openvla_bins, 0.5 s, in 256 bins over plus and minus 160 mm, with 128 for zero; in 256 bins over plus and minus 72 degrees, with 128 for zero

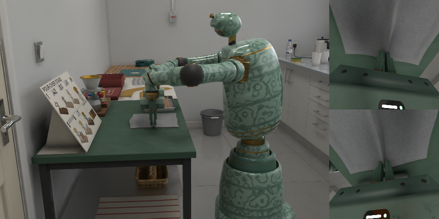R -54 9 1814, 3 97 26, -100 3 1, 7. L -53 62 1610, 3 97 25, 100 -3 -2, 6. Base. Camera 492, -2 -97 -25

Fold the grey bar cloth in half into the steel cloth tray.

125 60 115 128 128 128 5 125 62 114 128 128 128 3 128 128 128
